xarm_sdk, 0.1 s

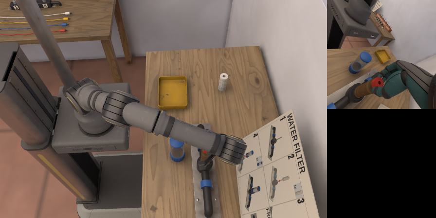R 463 -168 183, 0 1 -100, -29 96 0, 20, tips 13 22 105, 17 56 105, 3 54 105. Base. Camera 364 -583 1053, -4 55 -83, 100 -2 -6
arm.set_servo_cartesian([463.3, -167.8, 182.9, 179.7, 0.2, -163.0])
arm.set_gripper_position(213)
arm.move_thumb(12.8, 22.0, 104.5)
arm.move_index(17.5, 55.6, 104.8)
arm.move_middle(3.0, 53.9, 104.6)
base.move(0.0, 0.0, 0.0)

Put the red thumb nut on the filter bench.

arm.set_servo_cartesian([463.2, -167.9, 184.6, 180.2, -0.1, -163.5])
arm.set_gripper_position(58)
arm.move_thumb(14.6, 42.6, 98.0)
arm.move_index(17.6, 42.5, 100.9)
arm.move_middle(4.0, 47.3, 102.9)
